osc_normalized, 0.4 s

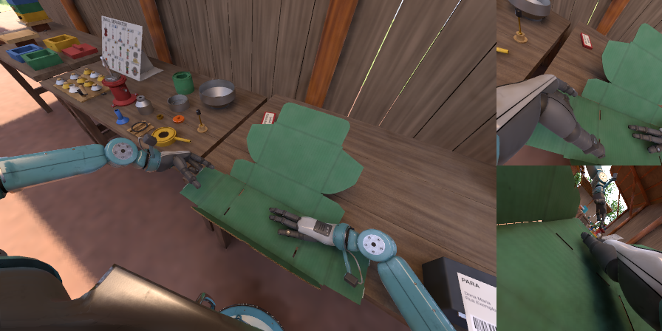R 408 -34 739, 11 35 -93, 18 92 36, 25, tips 55 104 74, 26 139 101, 4 149 106. L 438 270 868, -7 -88 -47, -90 -15 41, 72, tips 15 13 123, 16 -106 123, 6 -44 75. Base. Head 20 50. Camera 150 26 1332, 61 22 -76, 34 -94 0

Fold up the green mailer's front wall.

[0.112, 0.042, 0.097, 0.012, 0.022, -0.031, 0.95, 0.000, 0.000, 0.000, 0.000, -0.003, 0.003, -0.001, -0.006, 0.009, 0.002, 0.001, 0.002, 0.000, 0.000, 0.000, -0.49, 0.000, 0.000, 0.000, 0.000, 0.000, 0.000, 0.000, 0.000, 0.000, 0.000, 0.000, 0.000, 0.000, 0.000]
